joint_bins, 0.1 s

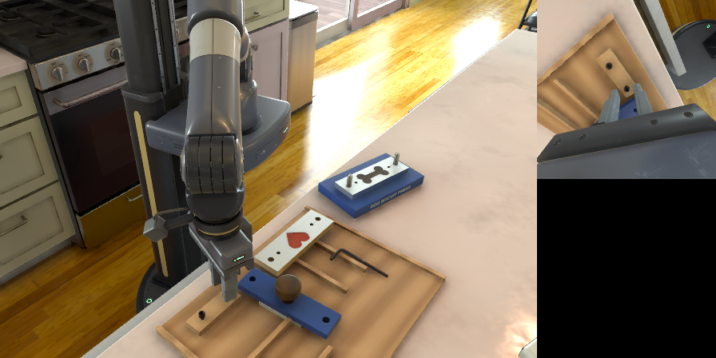R joints 60 53 60 1 67 -120, 348 -491 51, 1 1 -100, -86 51 0, 27. Torso joints 529. Base. Camera 630 -897 609, -37 72 -59, 89 46 0

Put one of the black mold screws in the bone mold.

128 128 128 128 128 128 62 128 128 128 128
